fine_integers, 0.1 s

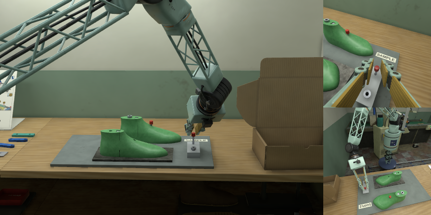R 914 -569 99, 74 20 -64, 26 -97 0, 24. Base. Camera -767 -541 662, 96 6 -27, 6 -100 -1
91414,-56922,9941,-27257,-3612,-12702,2408,0,0,0

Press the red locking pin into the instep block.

91423,-56932,9951,-27259,-3614,-12701,0,8,16,-2
